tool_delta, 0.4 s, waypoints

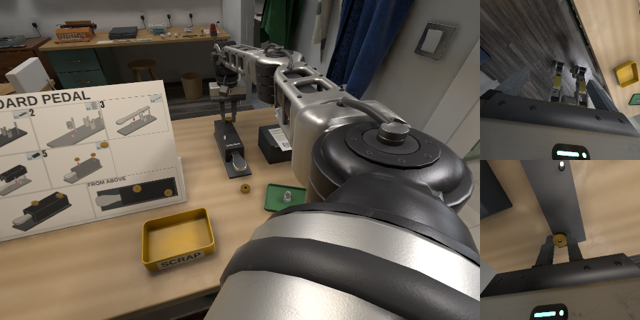R -39 380 675, 0 100 0, -99 0 -17, 24. L -367 138 -73, 0 100 0, 48 0 87, 110. Base. Head -61 40. Camera 453, 0 64 77, 100 0 0

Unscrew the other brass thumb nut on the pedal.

R501500500500500397490 L500500500 B500500500
